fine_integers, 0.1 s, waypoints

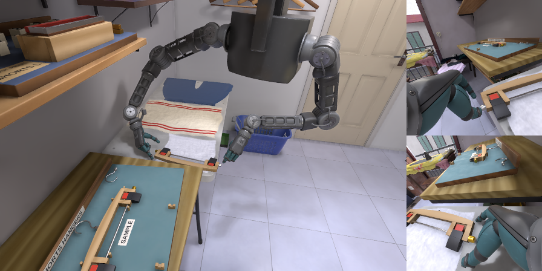R 390 -381 767, -45 55 -70, 89 31 -32, 60, tips 15 0 125, 18 107 123, 7 44 74, -10 40 66. L 293 -19 792, 22 -39 -90, -96 -27 -11, 13, tips 15 -27 125, 15 -67 126, 7 -43 74, -10 -40 66. Base. Camera 1095 288 1500, -73 -39 -56, -50 87 4
38987,-38066,76741,-14845,-18374,-2053,6040,1467,2,12465,1822,10708,12343,661,4376,7366,-995,4046,6580,29349,-1937,79249,22871,-17763,6271,1331,1501,-2687,12453,1499,-6693,12551,653,-4343,7412,-1000,-4014,6621,0,0,0

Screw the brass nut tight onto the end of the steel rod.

39555,-39044,80299,-14958,-18271,-1867,5990,1569,-13,12426,990,10325,12072,662,4378,7377,-1000,4112,6505,29348,-1898,79279,22876,-17723,6192,1330,1511,-2632,12434,1500,-6712,12531,648,-4355,7434,-999,-4014,6631,-4,-4,-6
